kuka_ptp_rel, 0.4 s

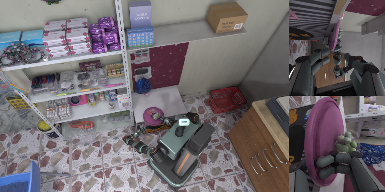R joints -43 -5 129 37 -19 -43, 409 -187 400, 94 16 -31, 30 5 95, 5, tips 0 -44 142, 12 -22 98, -12 -22 98. L joints 34 -1 16 92 -111 53, 439 8 368, -26 -93 27, 8 26 96, 34, tips 0 26 146, 12 -25 147, -12 -25 147. Torso joints 226. Camera -185 638 2286, 40 -40 -82, -71 -70 0

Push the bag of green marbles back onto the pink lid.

R: PTP_REL {A1 0.05, A2 -0.09, A3 -0.07, A4 0.08, A5 -0.02, A6 -0.16}
R: GRIP(0.0)
R: SET_thumb({thumb_x 0.0, thumb_y 13.9, thumb_z -1.8})
L: GRIP(34.1)
